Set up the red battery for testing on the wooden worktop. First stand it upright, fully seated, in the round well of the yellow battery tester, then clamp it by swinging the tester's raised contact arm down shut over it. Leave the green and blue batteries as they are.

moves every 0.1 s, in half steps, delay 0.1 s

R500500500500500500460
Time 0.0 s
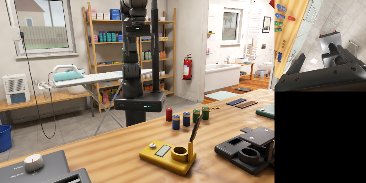C515 R501514462500600499404500526110e486441561

R503506492498496500460
R512518480494490499460
R521534461490482498500
R531548443484474497460
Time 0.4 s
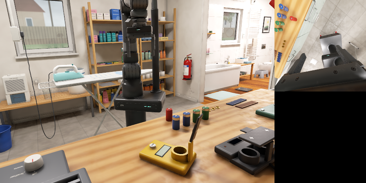C515 R503517460500600497402501522099e486441560

R537556431482468497460
R541558430480464496464
R541560430480464496500
R541560430480464496500
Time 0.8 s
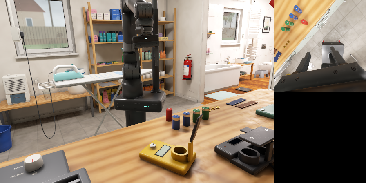C515 R510528446504599486400504499063e488441550

R539562428480466496500
R541560428478466496500
R541560428478466496500
R541558430480464496500
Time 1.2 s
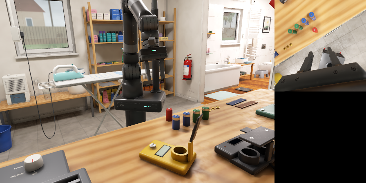C515 R518540432511596474403504475050e490443538

R541560430480464496500
R539558430480466496500
R535550439482470497500
R527538452487476496500
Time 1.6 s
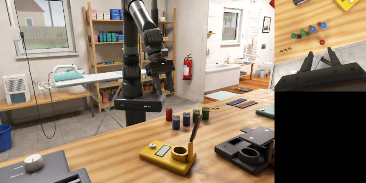C515 R527552418520592466412502452050e492447524

R517522473491486496500
R506508487
hold
hold
